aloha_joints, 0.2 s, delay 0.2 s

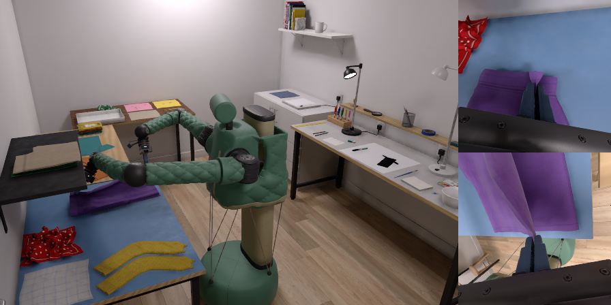R joints 127 92 -121 140 111 -72 47, 468 -343 103, 5 48 -87, 0 -88 -48, 2. L joints 97 -3 -102 77 56 -90 75, 880 -242 63, 64 28 -71, 0 -93 -37, 4. Torso joints 463. Base. Camera 844 1719 1065, -38 -84 -40, -91 41 0
[1.687, -0.050, -1.787, 1.349, 0.975, -1.578, 1.306, 0.04, 2.218, 1.611, -2.106, 2.442, 1.934, -1.249, 0.818, 0.02, 0.463, 0.000, 0.000, 0.000]

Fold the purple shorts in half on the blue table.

[1.671, -0.106, -1.816, 1.286, 0.960, -1.593, 1.276, 0.00, 2.149, 1.686, -2.135, 2.404, 1.922, -1.206, 0.692, 0.00, 0.463, 0.000, 0.000, 0.000]
